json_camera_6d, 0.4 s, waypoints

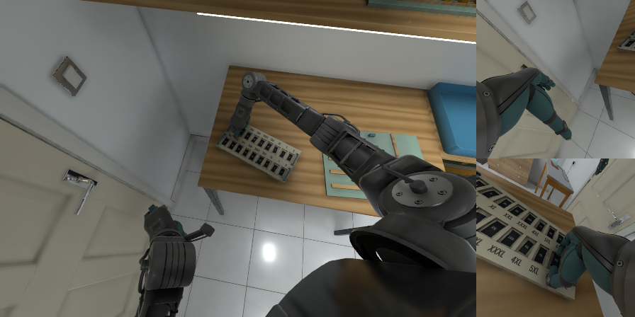R 14 -118 863, 0 40 92, -55 76 -34, 19, tips 17 24 106, 17 69 108, 7 45 63, -10 43 55. L -181 186 550, 0 41 91, 71 65 -29, 96, tips 15 12 123, 21 -106 124, 4 -106 125, -13 -107 122. Base. Head -45 66. Camera 757, 0 -41 -91
{"right": {"position": [0.014, -0.118, 0.863], "rotation": [0.833, 0.508, -0.221, -0.554, 0.762, -0.337], "gripper": 0.019, "thumb": [0.017, 0.024, 0.106], "index": [0.017, 0.069, 0.108], "middle": [0.007, 0.045, 0.063], "ring": [-0.010, 0.043, 0.055]}, "left": {"position": [-0.181, 0.186, 0.550], "rotation": [0.708, -0.646, 0.288, 0.707, 0.646, -0.288], "gripper": 0.096, "thumb": [0.015, 0.012, 0.123], "index": [0.021, -0.106, 0.124], "middle": [0.004, -0.106, 0.125], "ring": [-0.013, -0.107, 0.122]}, "base": [0.000, 0.000, 0.000], "head": [-0.785, 1.152]}

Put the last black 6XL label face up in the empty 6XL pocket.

{"right": {"position": [0.014, -0.118, 0.863], "rotation": [0.833, 0.507, -0.221, -0.553, 0.762, -0.337], "gripper": 0.016, "thumb": [0.017, 0.024, 0.106], "index": [0.017, 0.066, 0.108], "middle": [0.007, 0.045, 0.063], "ring": [-0.010, 0.043, 0.056]}, "left": {"position": [-0.180, 0.186, 0.550], "rotation": [0.708, -0.646, 0.287, 0.707, 0.646, -0.288], "gripper": 0.096, "thumb": [0.015, 0.012, 0.123], "index": [0.021, -0.106, 0.124], "middle": [0.004, -0.106, 0.125], "ring": [-0.013, -0.107, 0.122]}, "base": [0.000, 0.000, 0.000], "head": [-0.783, 1.152]}
